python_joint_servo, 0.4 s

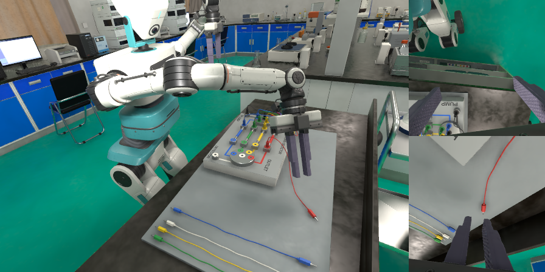R joints 106 11 -122 51 -89 83 -79, 664 -257 126, 21 -45 -87, 90 44 -1, 21. L joints 158 73 -112 123 -49 115 -124, 260 320 305, 0 0 -100, 0 100 0, 128. Torso joints 304. Base. Camera 583 -778 558, -31 79 -52, 95 31 -8
right.servo_j([1.843, 0.198, -2.131, 0.893, -1.557, 1.455, -1.384])
right.gripper.move(0.021)
left.servo_j([2.752, 1.273, -1.950, 2.149, -0.850, 2.005, -2.165])
left.gripper.move(0.128)
torso.move(0.304)
base.move(0.000, 0.000, 0.000)

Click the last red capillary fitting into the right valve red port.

right.servo_j([1.794, 0.227, -2.179, 0.861, -1.660, 1.311, -1.495])
left.servo_j([2.752, 1.274, -1.950, 2.150, -0.850, 2.006, -2.165])
